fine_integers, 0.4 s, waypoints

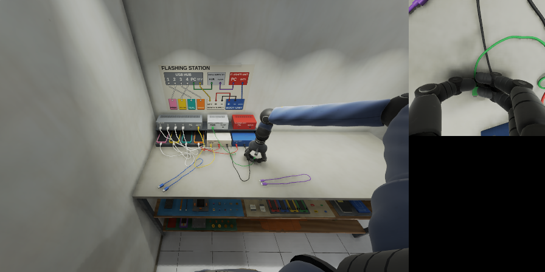R 705 -453 3, 1 0 -100, 62 79 0, 1, tips 0 -14 158, 15 6 159, -15 11 160. Base. Camera 141 -21 755, 75 -11 -65, -15 -99 0
70459,-45274,315,10208,29644,-4,60,0,-1434,15819,1517,630,15949,-1517,1120,15997,0,0,0

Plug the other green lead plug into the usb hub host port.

70485,-45214,1765,10213,29648,29,27,0,-1164,15656,1517,510,15853,-1517,816,15894,-17,-2,0
